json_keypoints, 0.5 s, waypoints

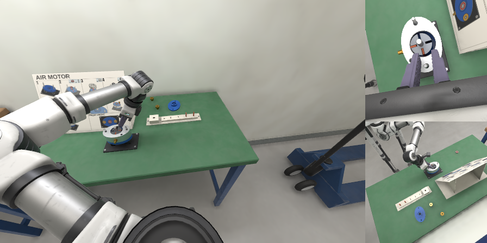R 722 187 139, 5 56 -82, 100 -9 0, 19. Camera 251 -13 547, 72 -12 -69, -16 -99 0
{"arm": {"points": [716.4, 119.7, 238.2, 702.4, 189.0, 139.3, 741.8, 185.6, 139.2]}}

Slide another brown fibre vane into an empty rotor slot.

{"arm": {"points": [731.6, 17.5, 237.2, 754.5, 78.4, 134.5, 785.3, 53.8, 134.4]}}
